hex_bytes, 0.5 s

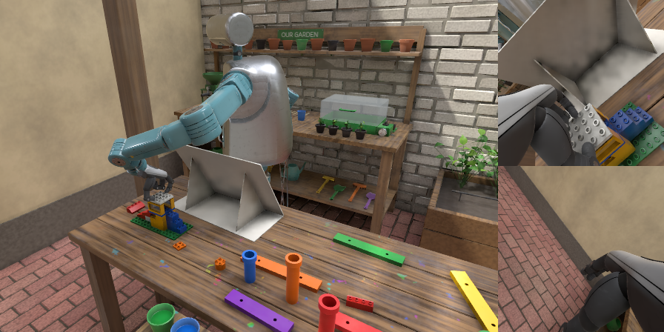R -51 438 1962, -1 100 1, -96 -1 30, 96, tips 15 -12 123, 21 106 124, 4 106 125. L -321 538 982, -1 100 -3, -56 -2 -83, 30, tips 16 -17 107, 16 -78 107, 6 -45 63. Base. Camera 654, -1 40 92, 100 2 0

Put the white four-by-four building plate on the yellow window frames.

8008008008008008000008008008008008008008008008007FC8058837AC808800D72800800800800800800800800800800800800
